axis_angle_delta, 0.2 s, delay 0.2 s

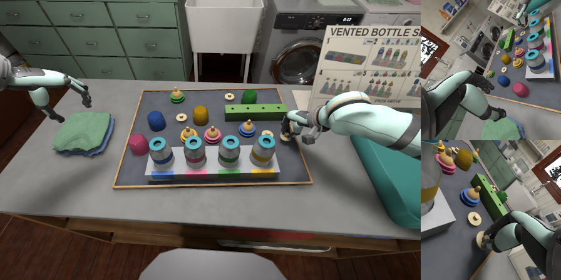R 515 -211 45, 0 0 -100, 91 41 0, 5, tips 12 30 105, 18 49 106, 3 45 105. L 421 325 214, 0 0 -100, -82 58 0, 46, tips 12 -10 105, 18 -68 105, 3 -69 105. Base. Head 3 45. Camera 153 5 493, 59 4 -81, 6 -100 -1

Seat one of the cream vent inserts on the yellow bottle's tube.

right position: -1.4 1.6 6.6; rotation: 0.02 0.01 1.00 15.4; gripper: 0.0; thumb: 0.2 1.1 -0.3; index: 0.0 -1.0 -0.3; middle: 0.0 -0.1 -0.1
left position: 0.0 0.0 0.0; thumb: 0.0 0.1 0.0; index: 0.0 0.0 0.0; middle: 0.0 -0.1 0.0
base: 0.0 0.0 0.0
